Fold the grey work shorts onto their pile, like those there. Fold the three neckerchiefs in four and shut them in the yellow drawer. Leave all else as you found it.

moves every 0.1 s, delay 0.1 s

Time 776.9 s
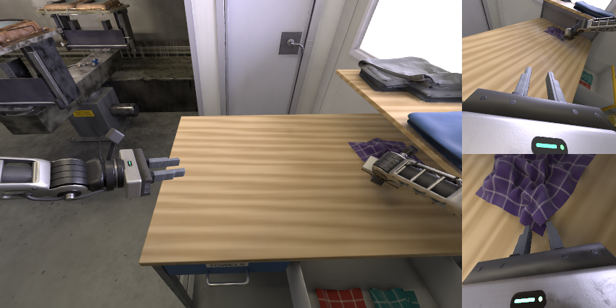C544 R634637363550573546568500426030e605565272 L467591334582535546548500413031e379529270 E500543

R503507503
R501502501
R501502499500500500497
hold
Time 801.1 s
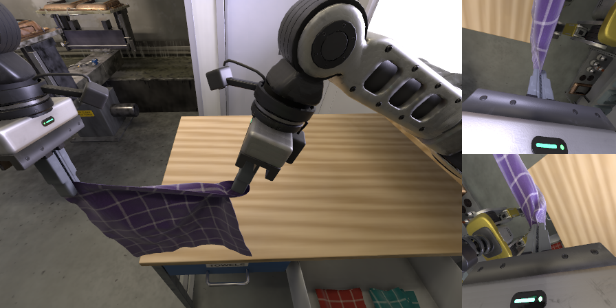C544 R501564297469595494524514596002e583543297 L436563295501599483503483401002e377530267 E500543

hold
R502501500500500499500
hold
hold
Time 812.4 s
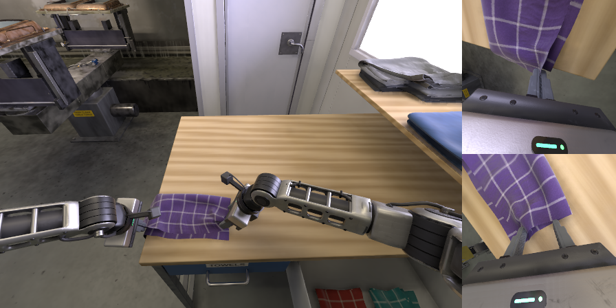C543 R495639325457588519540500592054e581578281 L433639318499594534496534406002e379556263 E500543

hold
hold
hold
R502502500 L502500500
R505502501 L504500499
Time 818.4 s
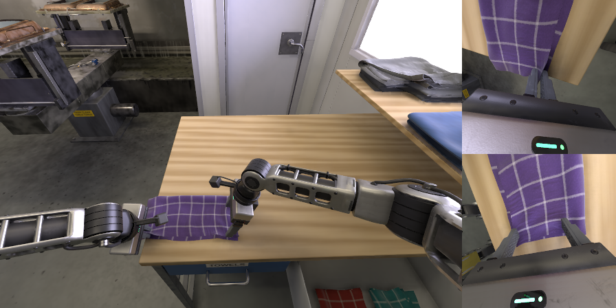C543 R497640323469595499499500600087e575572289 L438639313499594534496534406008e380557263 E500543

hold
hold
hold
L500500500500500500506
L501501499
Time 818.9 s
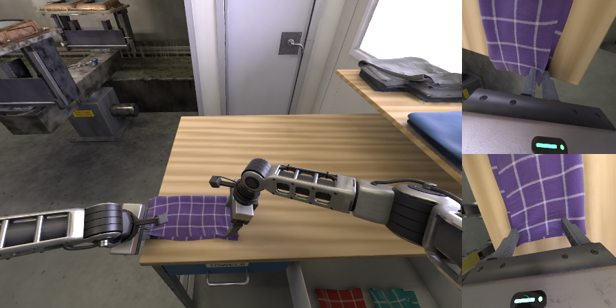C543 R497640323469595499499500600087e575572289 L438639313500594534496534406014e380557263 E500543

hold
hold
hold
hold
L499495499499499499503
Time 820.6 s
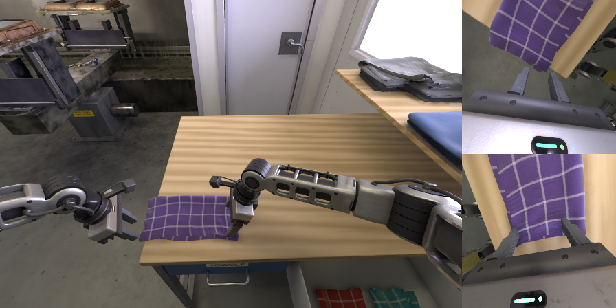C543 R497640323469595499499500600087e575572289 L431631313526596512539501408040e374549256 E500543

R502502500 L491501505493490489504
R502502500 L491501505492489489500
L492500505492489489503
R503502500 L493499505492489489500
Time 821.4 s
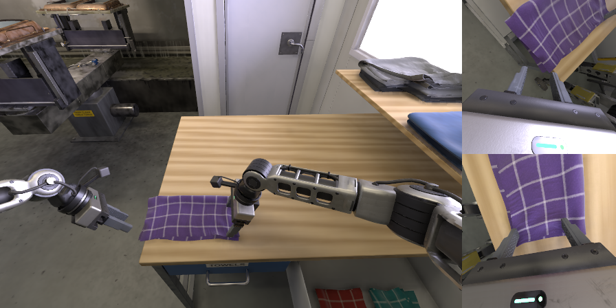C543 R497640323469595499499500600086e576572288 L425631317553585504560467427051e374550255 E500543

L497500503492489489500
R502502500 L498501503492489490500
R503502500 L498502503492490490500
L498504503492490489500
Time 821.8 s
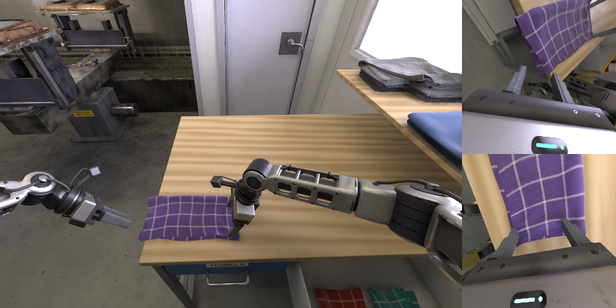C543 R497640323469595499499500600087e576572288 L424631319565576504564449443051e375553255 E500543

L498505503492489489500
L497505504493489490500e504508504
R502502500 L498506504493489490503e504507504
L498507503492489489500
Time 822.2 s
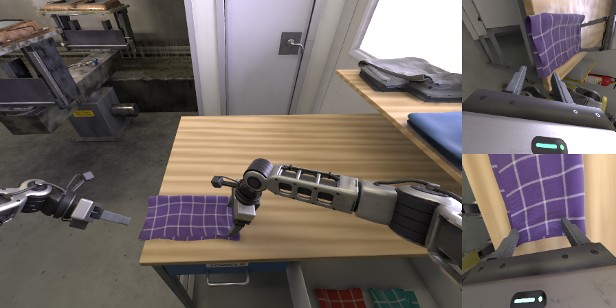C543 R498640323469595499499500600086e576572288 L423634320576564508562431462053e377557257 E500543

R503502500 L498508503492489489500
L499508504492490490500
L499509503492490490500
L499509503492489489500
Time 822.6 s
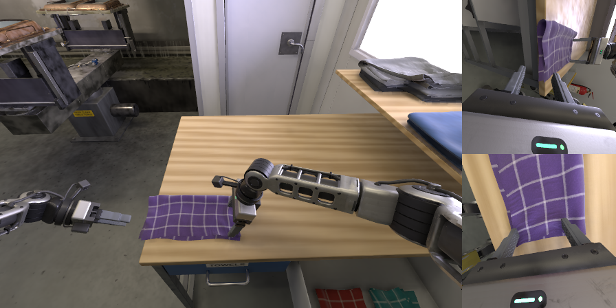C543 R498640323469595499499500600087e577572288 L422636321583554512556420478054e379561258 E500543

R502502499 L499510503493489489500
L500509504494490491500
L500507503494492492500
R502502500 L500506502495494494500
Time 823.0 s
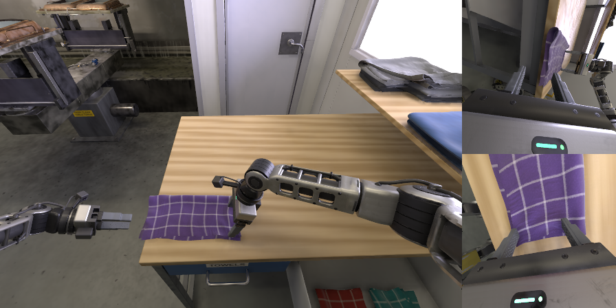C543 R498640323469595499499500600087e577572288 L422640323588543520545411494054e383568259 E500543

L500504501497496496500
L500502501498497498500
hold
L501500500500500500500
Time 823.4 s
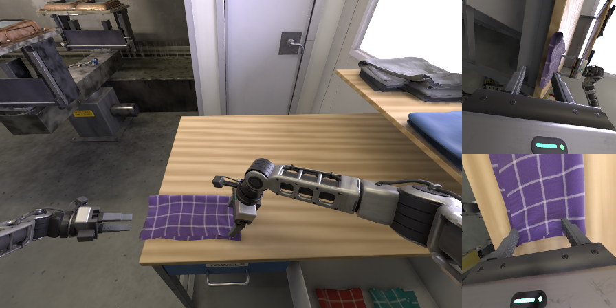C543 R498640323469595499499500600087e577572288 L422642323589539523540408501054e385571259 E500543

hold
hold
L505501501500501500500
L511501501
L519501502500502500500
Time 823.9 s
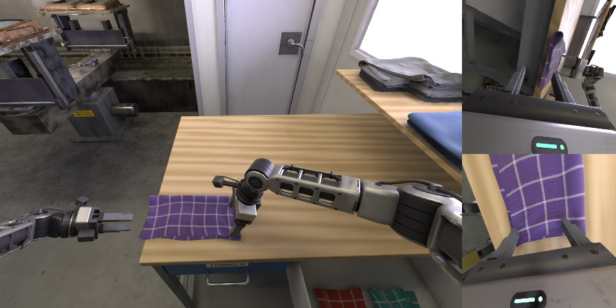C543 R499640323469595499499500600087e577572288 L422642323589539523540409501054e385571259 E500543

L522501503500503500500
L524501505500503500500
L522500506500502500496
L518499506
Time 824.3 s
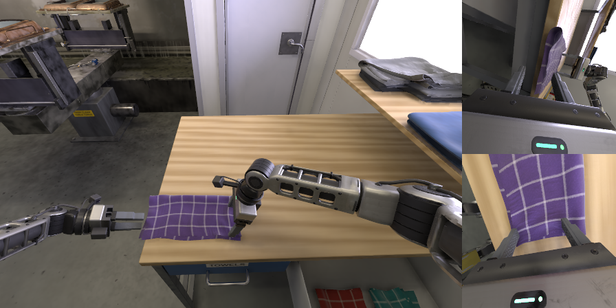C543 R498640323469595499499500600086e577572288 L431642324590539520540408499054e386572261 E500543

L513499505500501500500
L506499503
hold
L500500501
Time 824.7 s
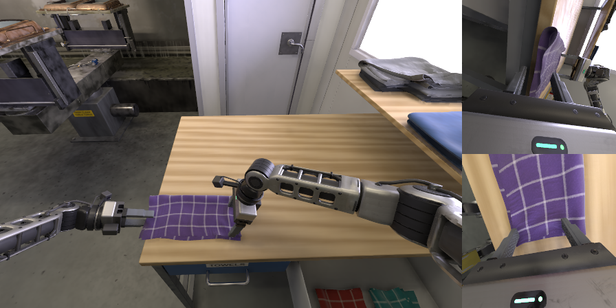C543 R498640323469595499499500600086e577572288 L437642326590539518540408499050e388572262 E500543

hold
L500500500
hold
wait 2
L499499500500500500489
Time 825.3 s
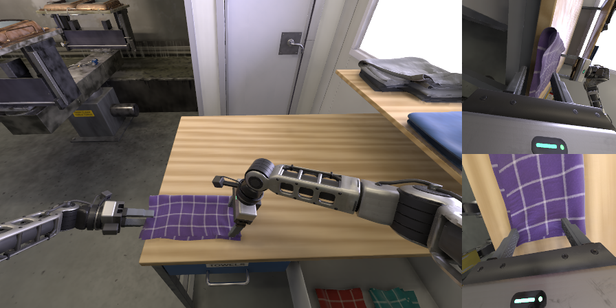C543 R499640323469595499499500600086e577572288 L437642326590539518540408499050e388572262 E500543

L498498500500500500478
L498497501
L498498501500500500490
L498499500
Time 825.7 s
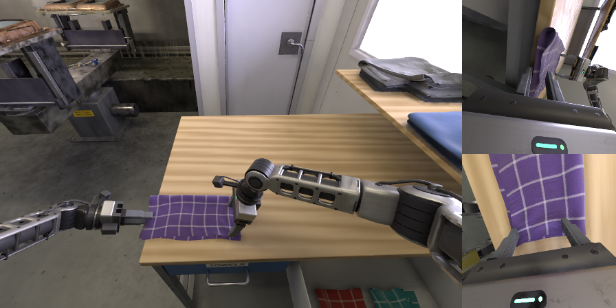C543 R499640323469595499499500600086e577572288 L437641326590539518540408499028e387572262 E500543

L498500500500500500491
L498501500
hold
hold
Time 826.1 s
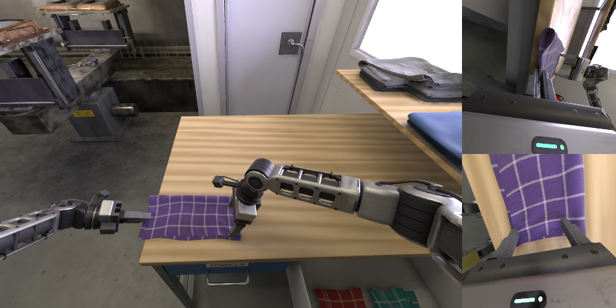C543 R499640323469595499499500600086e577572288 L436641326590539518540408498007e387572262 E500543

L500500500
L500500500500500500497
hold
L498503500500500501504
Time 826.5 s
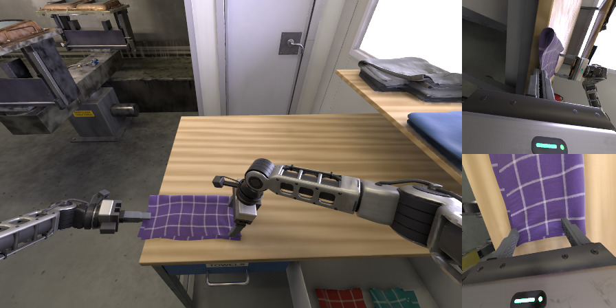C543 R499640323469595499499500600087e577572288 L436640327590539518539408498003e387572262 E500543

hold
L499502500499500501495
hold
hold
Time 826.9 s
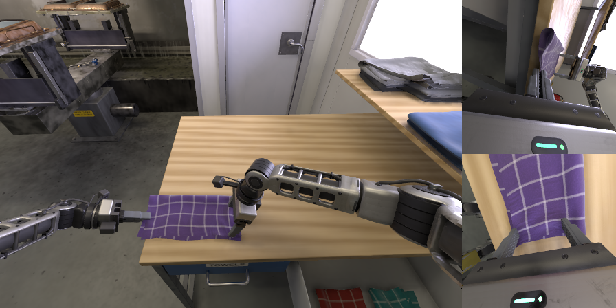C543 R499640323469595499499500600087e577572288 L436640327591538518539408498003e387572262 E500543

hold
hold
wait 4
L499500500500499504500
L501495499500499506500
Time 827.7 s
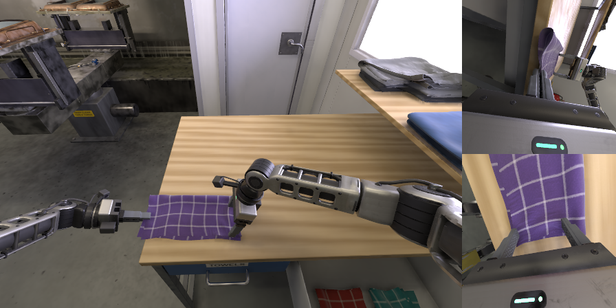C543 R499640323469595499499500600086e577572288 L436640327591538518539408498002e387572262 E500543

L504488499500500508500
L509480500500500508500
L512476500500500510500
L514475500500500512500
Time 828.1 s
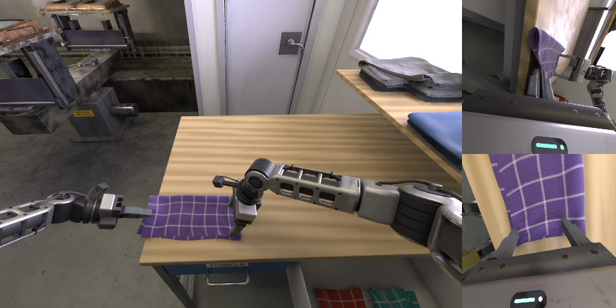C543 R499640323469595499499500600086e577572288 L438634326585549519550413499002e382565260 E500543

L516474500500500513500
L519475500500501514500
L521477499500501514500
R501501500500501500497 L521479500500500514500
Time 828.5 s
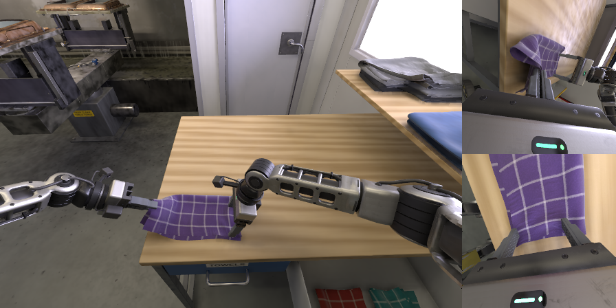C543 R499640323469595499499500600086e577572288 L446623326574565519566425498002e377553259 E500543

R502499499500503501500 L520482500500500514500e502478516
R503494499500506503497 L520485500500500514500e504482517
R508482498500509505500e521493495 L519488499500500514500e507486519
R513472496501511506500 L518491499500499513500
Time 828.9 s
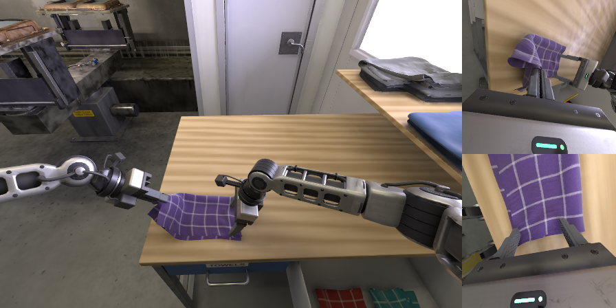C544 R500638323466594501505500600081e579572287 L454616326559578519580440497002e377545265 E500543

R517473494503511506500 L517493500500499512500
R518479492504510506496 L516496500500499512500
R520485488506507506500 L514498501500500511500
R523489484509505506497 L513499501500500509500
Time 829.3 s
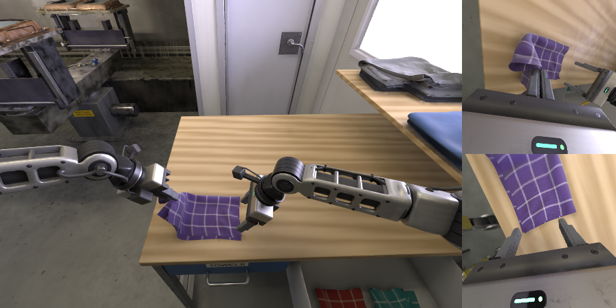C544 R507627320459590512520496598077e592569282 L462613325544587520589455497002e381541273 E500543

R525491480510504505500 L512500500500500509500
R526492478510504505500 L512500499500500509500
R525494478509504505500 L512500500500500509500
R524496478509504505495 L512500500500499509500
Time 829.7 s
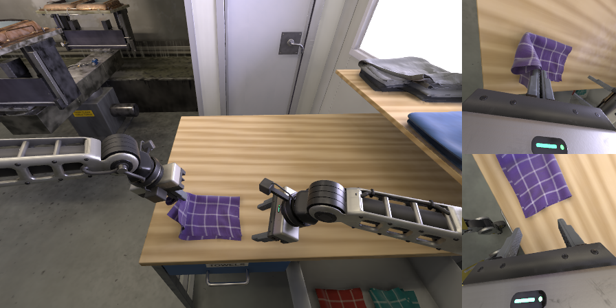C544 R518623311453584528527484595074e607566269 L467613325532593520595468497002e387540281 E500543

R523497479511504503500 L512501500501499509500
R522499480512503500500 L512501500501500509500
R521501481512502497500 L514503500500500509500e522495519
R520502483513502495496 L515505500500500509500
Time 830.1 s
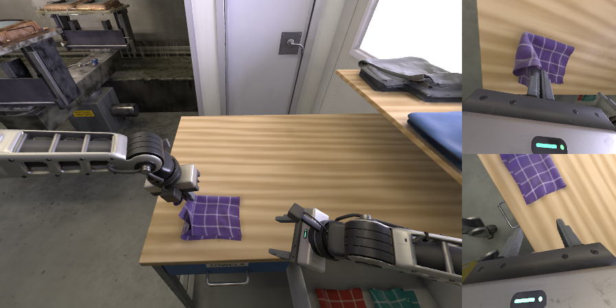C543 R527622302453577543532470590069e617563253 L472613325520596521598480497002e395540288 E500543

R519503483514502495500 L515506500500500510500
R519503483514502495500 L515507500500500510500
R519503484513502495500 L516508499500500509500
R518504485513502495495 L515509499500500509500
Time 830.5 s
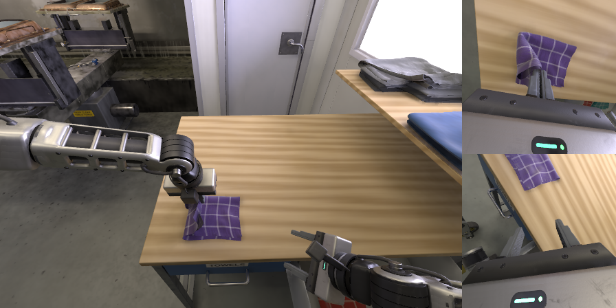C543 R535623294460570559532451581065e621560241 L479616325506598521600495497002e407540296 E500543

R517504487513502494500 L514509500500500509500
R517504488513502494500 L513509500500500509500
R518505489512502492500 L512509500500500508500
R518507489510502490500 L512509500501500507500
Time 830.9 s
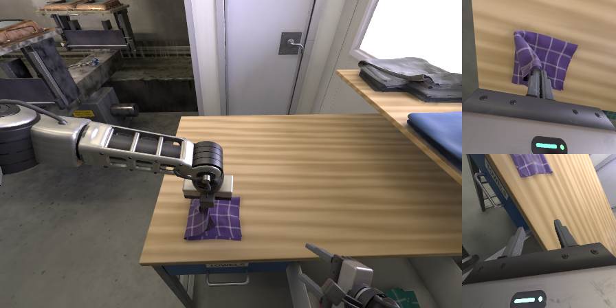C544 R543625288468562572529434569060e623559233 L485620325493598521600508497002e420541301 E500543

R517508490509502489500 L511510500501500507500
R516509490509502488496 L510511500500500507500
R516510491509502488500 L511511500500500507500
R516511493509502489500 L512513499500500507500
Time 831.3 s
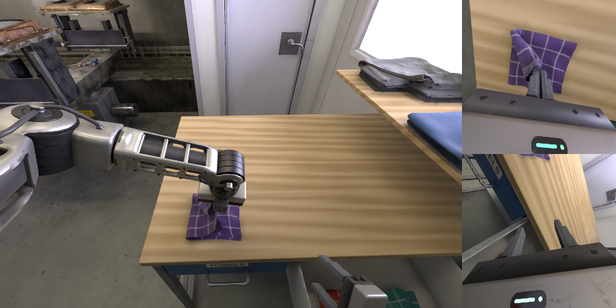C544 R550629284480556581519421559060e622560229 L489624325483596521598518498002e431544303 E500543

R517513494508501489500 L513516499500500509500
R516514495507501489500 L514517500500500510500
R515515496506501489500 L514519500500500510500
R513515498505501490500e496510501 L513519500501500509500
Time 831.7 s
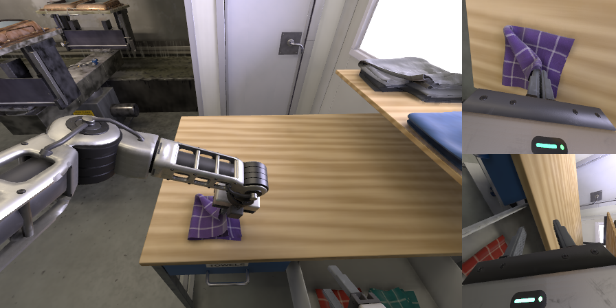C544 R557634281490548587506413549056e620564227 L495631325470593521595531498002e445549303 E500543

R510512499503500493500 L511516500501500507500
R506508500502500495500 L508512500500501505500
R503505499 L504506500
hold
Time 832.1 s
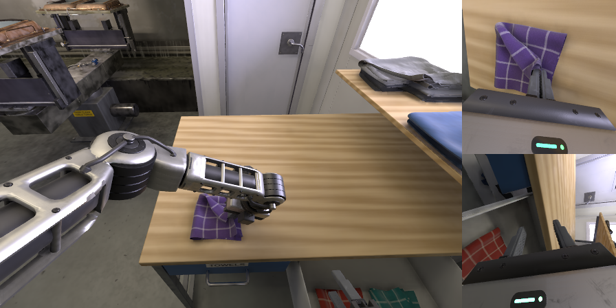C544 R561639281495545589498411545056e619567227 L499637325461589522591540497002e457554300 E500543

hold
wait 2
L501501500500500497510
L502500500500500494514
L503500500500500492500
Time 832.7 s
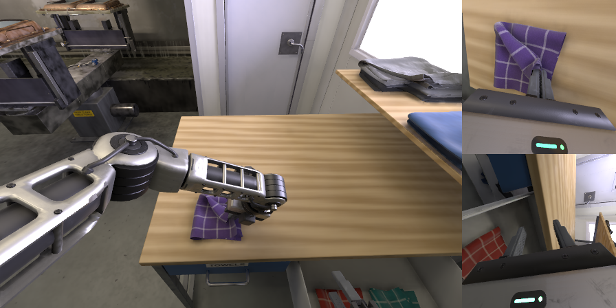C543 R561639281495545589498411545056e619567227 L499637325462590522592540497004e457554300 E500543

L503499501500500492508
L502499501500500493500
L502499500500500493500
L502499500
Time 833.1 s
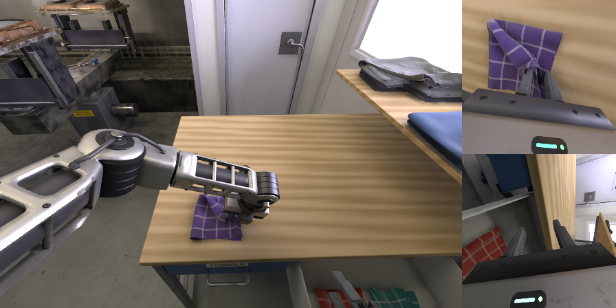C544 R561639281495545589498411545056e619567227 L501637325472593522596529497024e452554301 E500543

hold
hold
hold
L500500502500500498500
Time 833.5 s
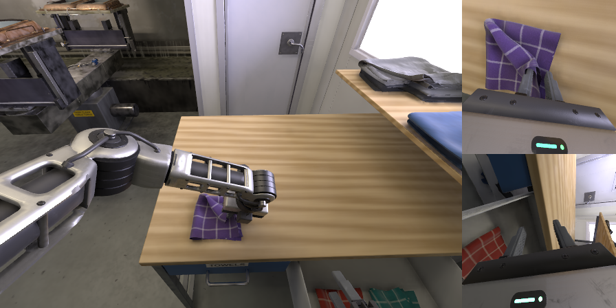C544 R561639281495545589498411545056e619567227 L501637325475594522597526497024e450553302 E500543

L501500506500500495504
L503500510500500492500
L505500513500500491500
L505501516500500490500
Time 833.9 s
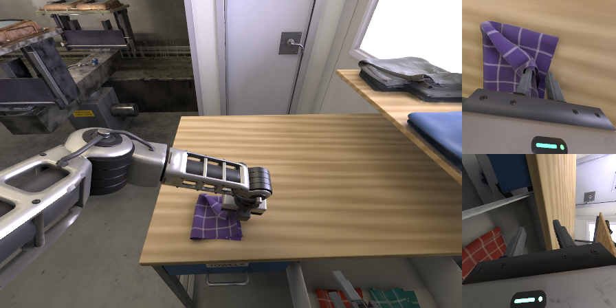C544 R561639281495545589498411545056e619567227 L502637327482596522598519497028e448553302 E500543

L505500518500500490503
L505499519500500491500
L506499518500500492500
L507499519499500494500
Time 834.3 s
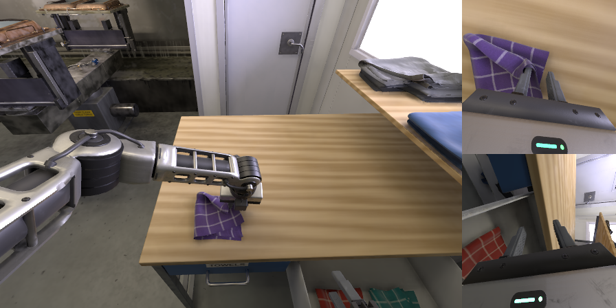C544 R561639281495545589497411545056e619567227 L504637334495598522600506497031e444554302 E500543

L507499520500500497500
L508498521
L507498520
L505497515500499499500
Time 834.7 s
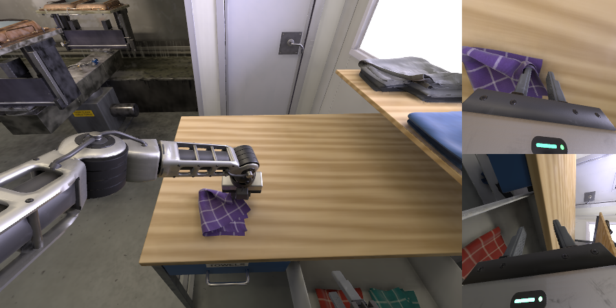C544 R561639281495545589498411545056e619567227 L507636343500598521600500497031e447555302 E500543

L503496508500498499500
L501493503500497499500
L499489500500496498497
L497484499500495498497
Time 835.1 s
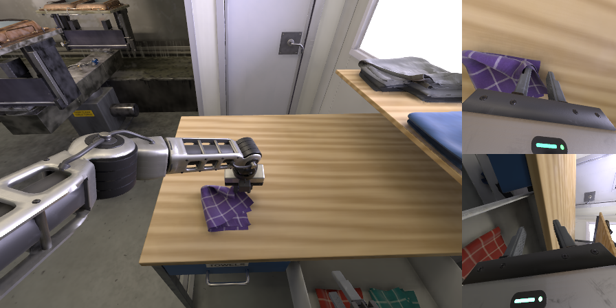C544 R561639281495545589498411545056e619567227 L509634347501598521600499500031e450555301 E500543

L496481498500494498500
L496481496500495498500
L495482495500496498500
L495485495500497499500e490488503
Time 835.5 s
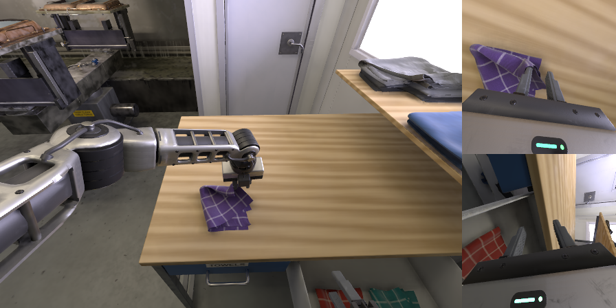C544 R561639281495545589498411545056e619567227 L507627346503598521600496507028e445551303 E500543

L496489497500497499500
L498494498
hold
L500500500
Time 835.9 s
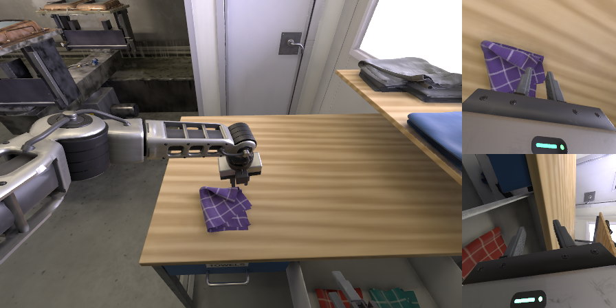C544 R561639281495545589497411545056e619568227 L506622345503598521599494511028e441547304 E500543

hold
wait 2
L500500499500503501500
L499500498500506501497
L498500496500509500500
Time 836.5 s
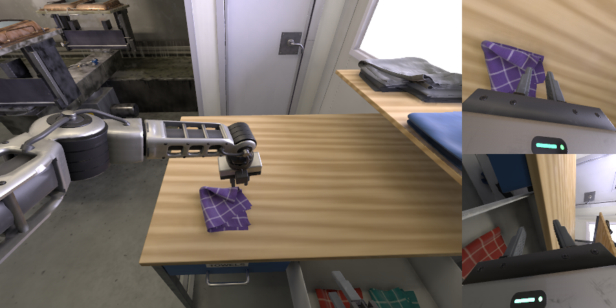C544 R561639281495545589498411545056e619568227 L506622344503598521599495510028e441547304 E500543

L497500495501511500500
L496501493501514501500
L496501493500516501500
L496501493500517501500
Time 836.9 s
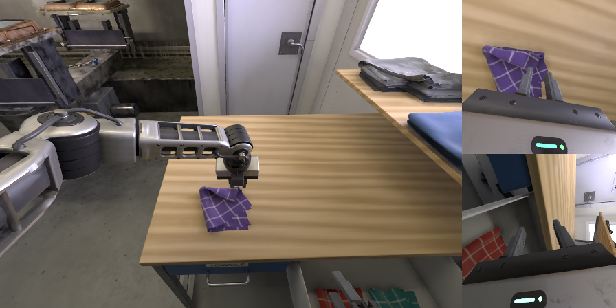C544 R561639281495545589498411545056e619568227 L504622342506597522600495494025e438547304 E500543

L496502493500516501497
L496502493500516501500
L496502494500517501500
L496502494500517501500
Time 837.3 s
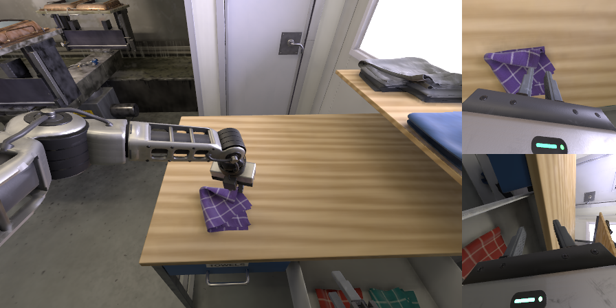C544 R561639281495545589498411545056e619568227 L503623339509598520595497470022e434546303 E500543

L496502494500517501497
L496502495501517501500
L496502496501517501500
L496503496500516501500
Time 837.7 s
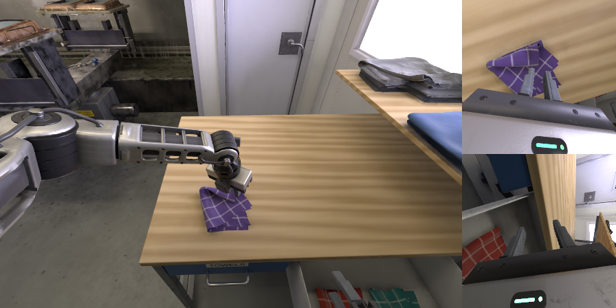C544 R561639281495545589498411545056e619568227 L501624337513598518583499444019e429546303 E500543

L496503497500516501500
L496503497501517501500
L496503497501517501497
L496503497501516501500
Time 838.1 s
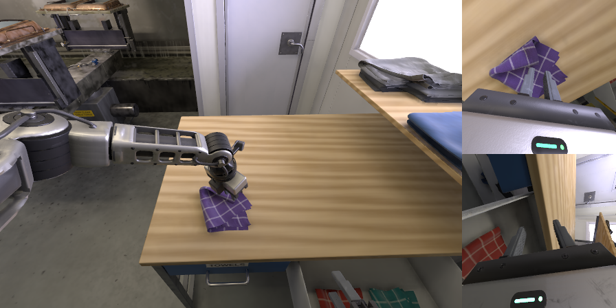C544 R561639281495545589498411545056e619568227 L499625336515598515569500427019e428546303 E500543

L496504497501516500500
L496504498501517500500
L495505498501517501500
L495505499501517501500
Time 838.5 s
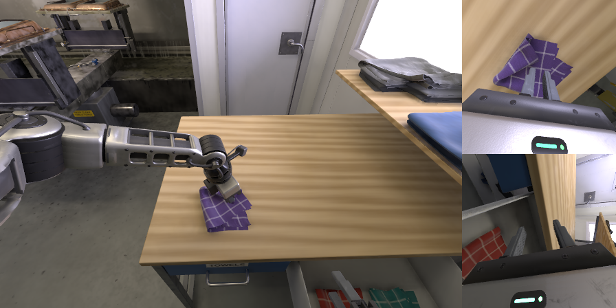C544 R561639281495545589498411545056e619568227 L497626334518598513549502413016e425546302 E500543

L496506498501517500497
L496507498501516500500
L497508498501516501500
L498509499501517501500
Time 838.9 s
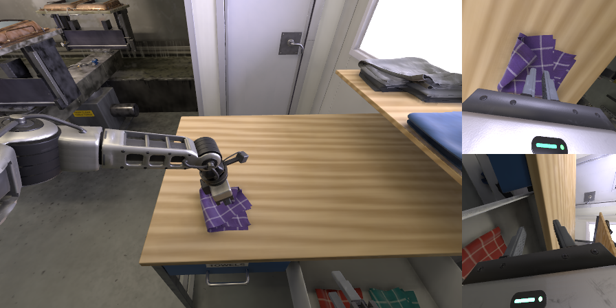C544 R561639281495545589498411545056e619568227 L496629334520597509526504403013e424548301 E500543

L499511499501516501500
L499515499501511500500
L500517499502506500500
L500517499
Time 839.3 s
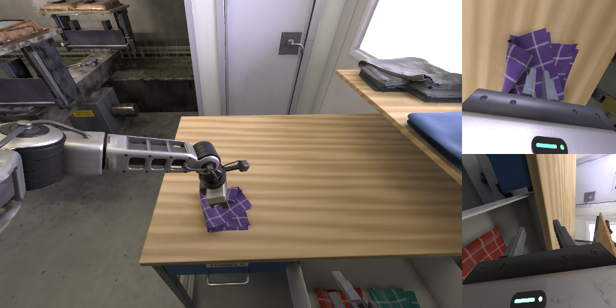C544 R561639281495545589498411545056e619568227 L495634333521598506504506400013e424550301 E500543

L500514500502500500500e504505500
L500508500e503501501
L500502500
hold
